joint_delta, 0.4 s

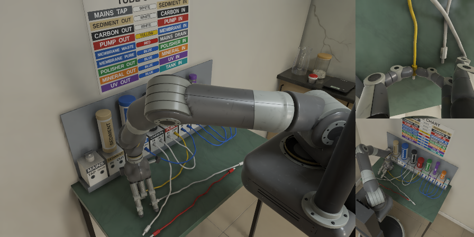R joints -61 74 -41 92 -97 -54 14, 527 288 873, -7 1 -100, -97 25 7, 5, tips 0 -16 159, 30 109 170, 0 12 160, -30 106 171. Torso joints 969. Base. Camera -139 623 1715, 65 -53 -55, -63 -78 0

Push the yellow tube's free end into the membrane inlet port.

R503506504495504505496495t500499500i500499500m500499500r500500500
